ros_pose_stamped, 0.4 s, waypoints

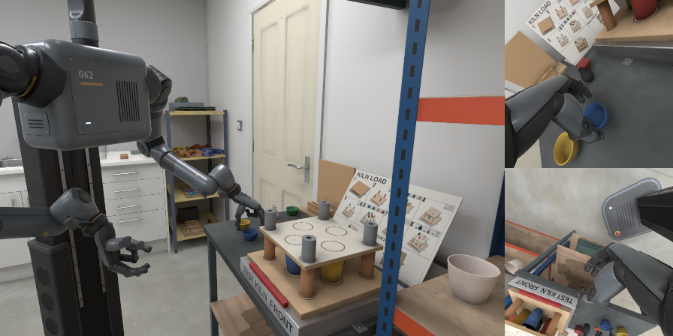R 236 -42 111, 86 47 -21, -18 -12 -98, 38, tips 17 20 123, 26 74 125, 6 74 125, -13 40 66. L 338 377 54, 1 0 -100, -87 -50 0, 70, tips 17 -3 124, 28 -90 125, 6 -90 125, -13 -40 67. Base. Camera 783 -541 498, -42 88 -21, 90 43 0
right_pose: {position: {x: 0.2364, y: -0.0424, z: 0.1113}, orientation: {x: -0.671, y: 0.392, z: -0.327, w: 0.537}}
right_gripper: {position: 0.0376}
right_thumb: {thumb_x: 0.0167, thumb_y: 0.0198, thumb_z: 0.1234}
right_index: {index_x: 0.0260, index_y: 0.0738, index_z: 0.1249}
right_middle: {middle_x: 0.0056, middle_y: 0.0739, middle_z: 0.1245}
right_ring: {ring_x: -0.0131, ring_y: 0.0404, ring_z: 0.0665}
left_pose: {position: {x: 0.3385, y: 0.3770, z: 0.0537}, orientation: {x: -0.866, y: 0.499, z: -0.002, w: 0.001}}
left_gripper: {position: 0.0705}
left_thumb: {thumb_x: 0.0166, thumb_y: -0.0033, thumb_z: 0.1241}
left_index: {index_x: 0.0275, index_y: -0.0902, index_z: 0.1251}
left_middle: {middle_x: 0.0056, middle_y: -0.0903, middle_z: 0.1247}
left_ring: {ring_x: -0.0131, ring_y: -0.0400, ring_z: 0.0667}
base: {forward: 0.0000, left: 0.0000, turn_left: 0.000}

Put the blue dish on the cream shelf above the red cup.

right_pose: {position: {x: 0.2365, y: -0.0425, z: 0.1112}, orientation: {x: -0.671, y: 0.392, z: -0.327, w: 0.537}}
right_gripper: {position: 0.0377}
right_thumb: {thumb_x: 0.0167, thumb_y: 0.0196, thumb_z: 0.1234}
right_index: {index_x: 0.0261, index_y: 0.0738, index_z: 0.1249}
right_ring: {ring_x: -0.0133, ring_y: 0.0404, ring_z: 0.0661}
left_pose: {position: {x: 0.3393, y: 0.3771, z: 0.0299}, orientation: {x: -0.866, y: 0.499, z: -0.002, w: 0.001}}
left_gripper: {position: 0.0661}
left_thumb: {thumb_x: 0.0166, thumb_y: -0.0053, thumb_z: 0.1241}
left_index: {index_x: 0.0275, index_y: -0.0872, index_z: 0.1251}
left_middle: {middle_x: 0.0056, middle_y: -0.0853, middle_z: 0.1247}
left_ring: {ring_x: -0.0132, ring_y: -0.0401, ring_z: 0.0662}
